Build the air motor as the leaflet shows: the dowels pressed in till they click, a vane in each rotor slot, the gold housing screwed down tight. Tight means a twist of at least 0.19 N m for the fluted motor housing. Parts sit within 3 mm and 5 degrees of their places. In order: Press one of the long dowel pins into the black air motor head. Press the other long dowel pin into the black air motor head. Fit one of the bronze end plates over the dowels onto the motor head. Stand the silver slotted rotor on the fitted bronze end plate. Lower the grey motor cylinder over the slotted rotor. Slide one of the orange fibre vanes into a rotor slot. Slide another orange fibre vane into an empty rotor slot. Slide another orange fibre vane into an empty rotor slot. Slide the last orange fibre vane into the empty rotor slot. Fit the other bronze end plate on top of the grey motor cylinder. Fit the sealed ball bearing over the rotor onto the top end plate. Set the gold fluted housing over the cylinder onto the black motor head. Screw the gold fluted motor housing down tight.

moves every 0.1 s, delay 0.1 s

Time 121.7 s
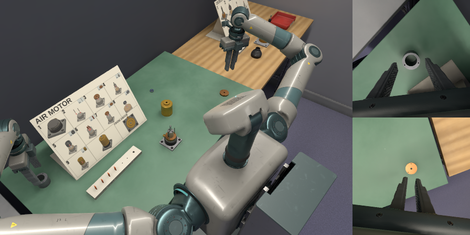C548 R566695507500600500593500538019e641660479 L366721373499600500467500594069e393643292

L501520499500499499500
L500529499
L500532499
L500529499
L500520499
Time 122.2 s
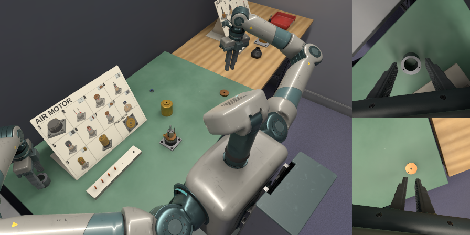C548 R566695507500600500593500538019e641660479 L366730373500600500466500594069e392647293

hold
hold
hold
L501500499500500501460
L501499499500500500460
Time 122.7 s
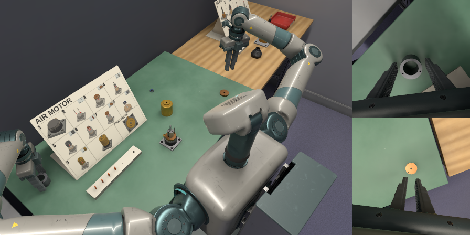C548 R566695507500600500593500538019e641660479 L366734373500600500466500594064e391649293

L501499499500500500490
L501499499500500500490
L500499499500500500490
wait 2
L501495499
L502490498500501500500
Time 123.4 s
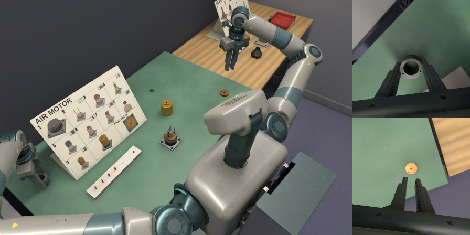C548 R566695507500600500593500538019e641660479 L366734373500600500466500594049e391649293

L511477493500502500500
L523465487501504500500
L541457479501506500500
L556456471500509500500
L567459468500511500500
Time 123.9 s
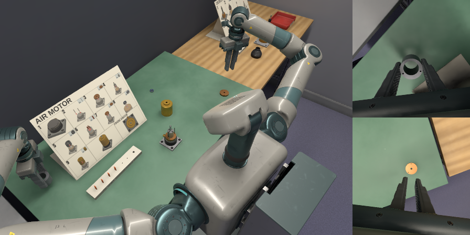C548 R566695507500600500593500538019e641660479 L374724369500600501471499596049e393647287

L574463468499513500500e512492465
L578466471499514499500e511492472
L581469474499514499500e510489480
L583470480499515499500e508485490
L585472485499516499500e507477501
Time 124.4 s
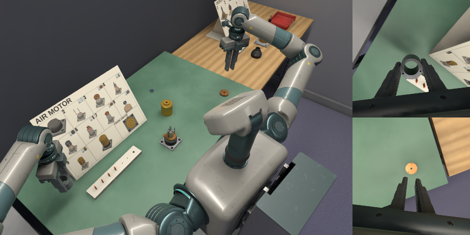C548 R566695507500600500593500538019e641660479 L402710358499600501488499599049e397644274

L586473493499517499500e506469515
L587475501499518499500e506461529
L586478511499518498500e507454544
L585480519499518498500e509449559
L583483529500518498500e514447573
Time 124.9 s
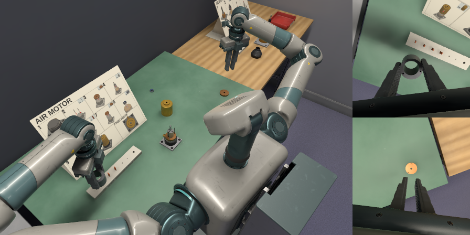C548 R566695507500600500593500538019e640660479 L435701358499600500511500599049e400632279

L580486538500518498500e518448584
L576490547500518499500e523453593
L571492554500517498500e528461598
L566495561500517498500e532470599
L562498566500516498500e535480597
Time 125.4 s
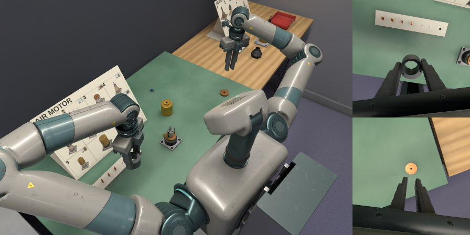C548 R567695507500600500593500538019e640660479 L464696375499600499534501594049e407611311

L557501570501515499500e536490595
L553503573501514499500e538498591
L548505576501513499500e538505586
L543509577501512499500e538512581
L537515572501510499500e535517572
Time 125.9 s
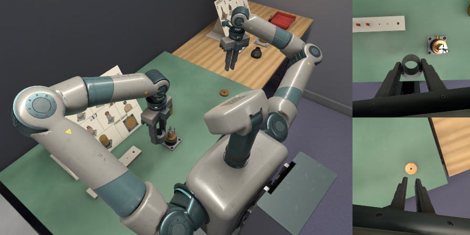C548 R567695507500600500593500538019e640660479 L484697403499600499552501586049e421606348

L531520563501508499500e531521562
L521525543501506499500e521520545
L511528524
L505522509
hold
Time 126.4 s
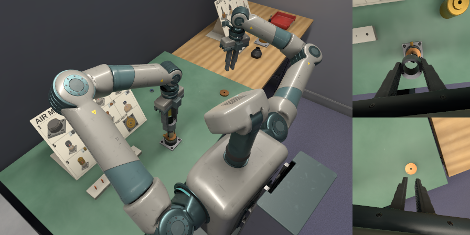C548 R567695507500600500593500538019e640660479 L493706423500600499559501580049e432612370

L501504499501500500500
hold
hold
hold
L500499499
L500500500
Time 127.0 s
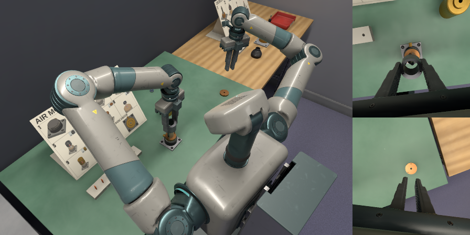C548 R567695507500600500593500538019e640660479 L494708423500600500560500580049e432614371

L500502501
L500504501
L500504501
L500505500
L500504499
